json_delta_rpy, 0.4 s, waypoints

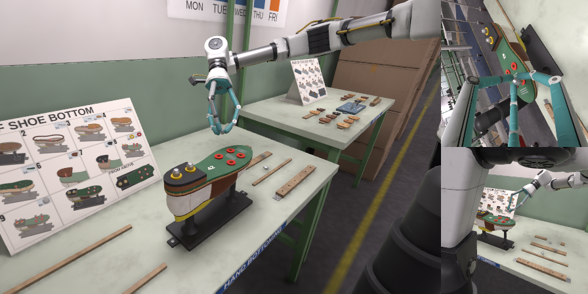R 512 -51 229, -41 63 -66, -13 -75 -65, 11, tips 0 -8 198, 12 5 199, -13 6 199. Base. Camera 242 495 482, 39 -80 -45, -89 -46 5

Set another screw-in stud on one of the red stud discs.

{"arm": {"position": {"x": -63.7, "y": 64.2, "z": -0.1}, "rotation": {"roll": 23.4, "pitch": -15.3, "yaw": 13.4}, "grip": 0.00, "thumb": {"thumb_x": 0.0, "thumb_y": 1.8, "thumb_z": -0.5}, "index": {"index_x": -7.6, "index_y": -2.1, "index_z": -2.3}, "middle": {"middle_x": 8.1, "middle_y": -2.9, "middle_z": -2.5}}}
